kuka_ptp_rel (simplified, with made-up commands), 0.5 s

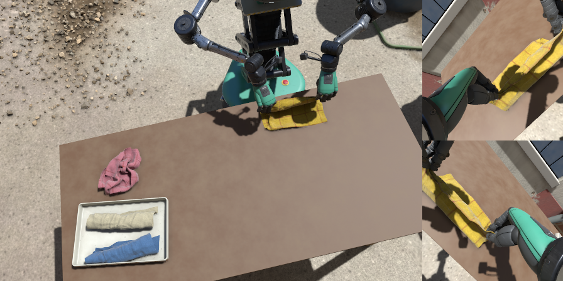R joints 74 48 -69 100 56 -66 34, 577 -150 885, -4 -2 -100, 95 31 -5, 0, tips 16 39 125, 22 52 126, 4 49 125, -12 47 122, -27 49 109. L joints 66 32 -60 98 42 -78 43, 575 74 885, -5 1 -100, -98 21 5, 0, tips 14 -39 126, 20 -51 126, 4 -50 127, -12 -47 122, -28 -49 109. Torso joints 228. Base. Camera 1280 -412 2154, -42 0 -91, 16 98 -7

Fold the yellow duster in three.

R: PTP_REL {A1 -4.31, A2 9.23, A3 1.44, A4 15.02, A5 -6.47, A6 2.97, A7 8.31}
L: PTP_REL {A1 -3.95, A2 6.65, A3 -0.28, A4 15.21, A5 -5.68, A6 -0.43, A7 7.63}
